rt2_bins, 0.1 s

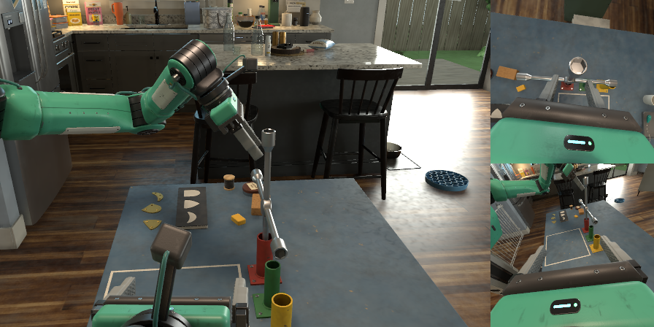R 536 -218 331, 5 95 -31, 100 -5 2, 110. L 633 241 318, 59 -1 -81, -1 -100 0, 54. Camera 591 -603 644, 2 92 -39, 100 -2 1

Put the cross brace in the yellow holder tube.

0 128 128 128 128 128 128 0 134 128 120 128 128 128 139
